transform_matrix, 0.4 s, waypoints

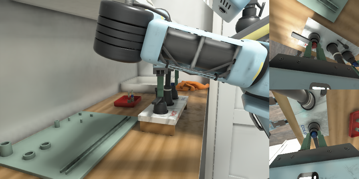R 400 -102 137, -1 -1 -100, 100 6 -1, 24. L 388 100 134, 1 0 -100, 31 -95 0, 16. Base. Camera 179 714 287, 44 -87 -21, -89 -44 -3
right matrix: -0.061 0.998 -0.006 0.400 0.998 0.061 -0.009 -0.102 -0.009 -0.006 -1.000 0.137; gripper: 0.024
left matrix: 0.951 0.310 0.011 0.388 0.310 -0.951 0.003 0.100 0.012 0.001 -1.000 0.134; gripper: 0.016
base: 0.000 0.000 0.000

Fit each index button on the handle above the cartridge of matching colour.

right matrix: -0.062 0.998 -0.005 0.400 0.998 0.062 -0.008 -0.102 -0.008 -0.006 -1.000 0.152
left matrix: 0.951 0.310 0.010 0.388 0.310 -0.951 0.004 0.100 0.011 -0.001 -1.000 0.135; gripper: 0.000
